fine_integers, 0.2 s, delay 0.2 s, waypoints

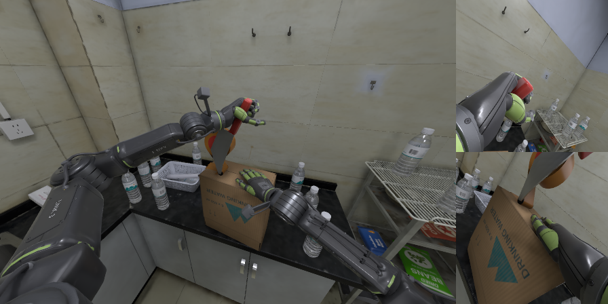R 525 178 1043, 30 33 -89, 63 64 45, 29, tips 57 103 75, 27 142 98, 5 152 103, -17 144 99, -39 121 87. L 576 173 1351, 36 -92 -17, -87 -27 -41, 0, tips 0 -23 122, 19 -39 84, 9 -37 67, -8 -34 64, -20 -33 61. Base. Head 29 28. Camera 102 45 1468, 77 42 -47, 48 -88 0
52459,17812,104344,10987,26939,6415,2924,5693,10260,7494,2678,14179,9849,478,15189,10339,-1705,14351,9875,-3927,12087,8744,57641,17350,135091,14362,-15158,16344,5,-34,-2259,12172,1943,-3874,8415,876,-3655,6719,-820,-3392,6365,-2012,-3251,6124,0,0,0,4979,4893

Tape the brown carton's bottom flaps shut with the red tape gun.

48988,15400,105813,10892,27109,6054,2907,5640,10340,7486,2696,14304,9729,483,15293,10244,-1713,14397,9881,-3953,12179,8558,58041,17707,134679,14132,-14584,16487,0,-37,-2375,12138,1935,-3877,8396,994,-3830,6051,-847,-3552,5730,-1870,-3287,5928,-1,37,-6,4822,4881
